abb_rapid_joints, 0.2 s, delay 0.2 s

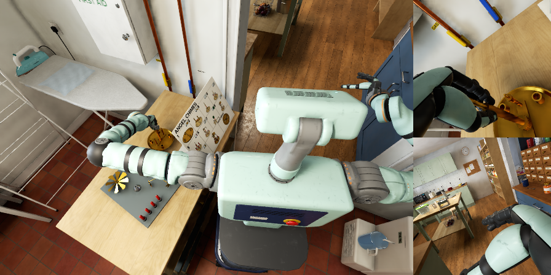R joints -3 84 20 138 -157 65 -64, 436 -322 1301, 71 60 -37, 65 -76 3, 81, tips 13 -10 103, 18 89 104, 3 90 105. L joints -3 99 -28 98 85 -26 30, 381 552 997, -1 0 -100, -99 -11 1, 4, tips 13 -30 104, 21 -48 106, 5 -46 105. Torso joints 374. Base. Camera -234 143 1871, 54 11 -83, 11 -99 -6
T_ROB_R: MoveAbsJ [-2.7,84.2,20.3,138.3,-156.6,64.9,-64.5], vmax, fine, tool0;
T_ROB_R: g_MoveTo 80.6;
T_ROB_R: Set_thumb [12.6,-10.3,103.3];
T_ROB_R: Set_index [17.8,89.0,104.3];
T_ROB_R: Set_middle [3.4,89.6,105.3];
T_ROB_L: MoveAbsJ [-2.7,98.9,-27.9,98.2,85.3,-25.6,29.8], vmax, fine, tool0;
T_ROB_L: g_MoveTo 4.2;
T_ROB_L: Set_thumb [12.9,-30.0,104.1];
T_ROB_L: Set_index [20.7,-47.9,105.8];
T_ROB_L: Set_middle [5.4,-45.8,105.3];
Set_torso [374.2];
Set_base [0.0,0.0,0.0];

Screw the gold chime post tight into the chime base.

T_ROB_R: MoveAbsJ [-2.9,84.4,20.4,138.3,-156.6,64.7,-64.2], vmax, fine, tool0;
T_ROB_L: MoveAbsJ [-4.3,84.9,-11.4,82.8,129.4,-52.4,-36.1], vmax, fine, tool0;
T_ROB_L: g_MoveTo 0.0;
T_ROB_L: Set_thumb [13.0,-33.6,103.0];
T_ROB_L: Set_index [19.3,-41.2,103.9];
T_ROB_L: Set_middle [5.5,-43.8,103.8];
Set_base [0.0,-0.1,0.0];
